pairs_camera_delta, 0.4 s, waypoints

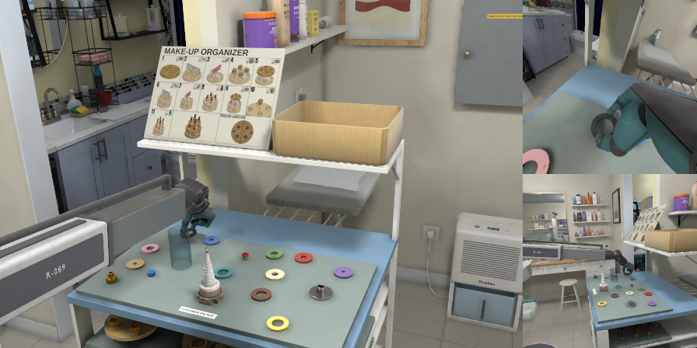R -220 169 1620, -35 80 48, 44 -31 84, 19, tips 16 17 122, 16 71 123, 7 32 73, -8 28 67, -17 30 58. Base. Camera 775, -4 -94 -35

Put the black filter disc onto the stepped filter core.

position x=+47 y=-32 z=-73 rotation rx=-1.3 ry=+5.5 rz=+3.9 grip=-15 thumb thumb_x=+2 thumb_y=+11 thumb_z=-2 index index_x=+0 index_y=-9 index_z=-1 middle middle_x=+0 middle_y=+0 middle_z=-3 ring ring_x=+0 ring_y=+1 ring_z=-3 little little_x=+0 little_y=+0 little_z=-1 | base forward=+0 left=+0 turn_left=+0.0
